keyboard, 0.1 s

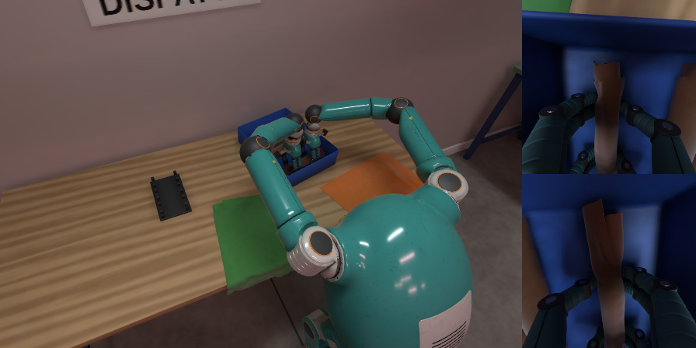R 214 953 1006, 1 100 1, 56 0 -83, 27, tips 0 -22 146, 12 22 147, -12 22 147. L 130 951 947, 0 100 0, -57 0 82, 27, tips 0 21 145, 12 -22 147, -12 -24 147. Base. Camera 977, 1 72 69, 100 -1 0

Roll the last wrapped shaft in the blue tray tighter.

R> x14 thumb 0 -12 6 index 0 10 4 middle 0 10 4 L> x15 thumb 0 11 6 index 0 -10 4 middle 0 -10 4
